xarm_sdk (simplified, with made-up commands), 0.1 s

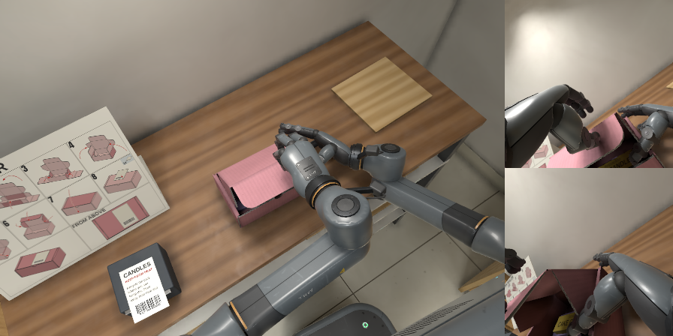R 546 -31 73, 8 98 -18, 100 -9 0, 96, tips 18 -12 122, 32 132 108, 6 136 115, -13 40 66. L 489 4 184, 53 2 -85, -85 -6 -53, 40, tips 17 -22 123, 26 -78 125, 6 -78 125, -13 -40 67. Base. Camera 158 201 858, 46 -15 -88, -43 -90 -7
right.set_servo_cartesian([546.4, -31.3, 73.3, -179.3, -79.7, 84.4])
right.set_gripper_position(850)
right.move_thumb(18.5, -11.9, 122.3)
right.move_index(32.0, 132.3, 107.8)
right.move_middle(5.6, 136.5, 115.1)
right.move_ring(-13.1, 40.3, 66.4)
left.set_servo_cartesian([489.4, 4.1, 183.8, -148.0, -0.8, -86.6])
left.set_gripper_position(351)
left.move_thumb(17.0, -21.7, 122.7)
left.move_index(26.4, -77.9, 124.8)
left.move_middle(5.6, -77.9, 124.7)
left.move_ring(-13.1, -40.4, 66.8)
base.move(0.0, 0.0, 0.0)

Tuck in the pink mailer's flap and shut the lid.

right.set_servo_cartesian([546.9, -31.1, 72.5, -180.5, -79.8, 85.6])
right.move_thumb(17.4, -7.0, 123.4)
right.move_index(32.3, 131.7, 108.2)
right.move_middle(5.6, 135.7, 115.4)
right.move_ring(-13.2, 40.2, 66.3)
left.set_servo_cartesian([492.6, 3.8, 165.0, -145.8, -0.8, -86.6])
left.set_gripper_position(458)
left.move_thumb(16.1, -9.2, 123.8)
left.move_index(26.2, -78.3, 124.8)
left.move_middle(5.6, -77.7, 124.7)
left.move_ring(-13.2, -40.4, 66.3)
